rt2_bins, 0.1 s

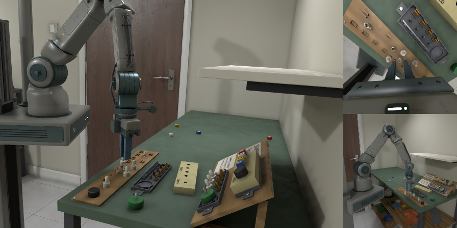R 378 -239 856, 0 -1 -100, 47 -88 1, 20. Base. Camera 451 -1057 1164, 8 98 -20, 100 -7 6

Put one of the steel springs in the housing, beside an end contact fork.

0 128 128 128 128 128 128 209 128 128 128
